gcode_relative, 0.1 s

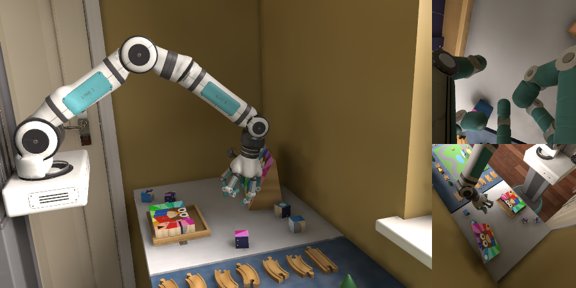R 628 -11 101, -22 10 -97, 77 -60 -24, 45, tips 0 -47 147, 26 -8 108, 13 18 146, -13 18 147, -25 -8 108. Base. Camera 258 -1185 631, 24 93 -27, 96 -26 -6

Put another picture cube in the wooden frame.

G91 G1 X28.2 Y-1.0 Z-1.3 A0.0 B-0.8 C-7.1 S44.7
